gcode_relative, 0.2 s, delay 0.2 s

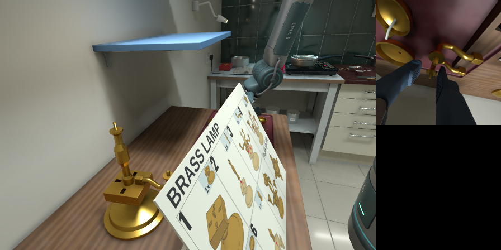R 602 -85 56, 56 19 -80, -27 96 4, 38. Base. Camera 300 524 412, 53 -72 -45, -82 -57 -5

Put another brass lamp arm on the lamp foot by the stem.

G91 G1 X0.0 Y0.0 Z0.0 A0.0 B0.0 C0.0 S0.1
